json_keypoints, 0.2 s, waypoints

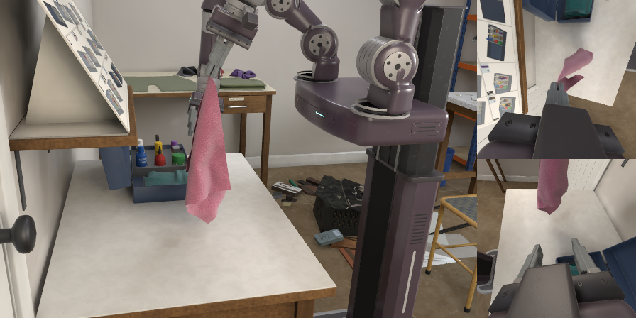R 410 -120 194, 20 78 -60, 96 -5 26, 60. L 434 130 411, 39 -13 -91, -91 11 -41, 2. Base. Camera 612 1099 574, -23 -91 -35, -97 23 3
{"right": {"points": [385.6, -213.1, 265.5, 371.2, -118.1, 183.3, 448.0, -122.0, 204.0]}, "left": {"points": [387.4, 146.1, 520.1, 424.7, 131.1, 406.5, 444.3, 128.7, 415.3]}, "base": [0.0, 0.0, 0.000]}

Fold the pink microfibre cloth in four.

{"right": {"points": [382.0, -209.3, 258.4, 366.7, -110.4, 181.1, 444.0, -115.9, 199.8]}, "left": {"points": [388.1, 146.3, 520.6, 425.8, 133.9, 406.9, 443.9, 129.0, 415.3]}, "base": [-0.2, -0.1, 0.000]}
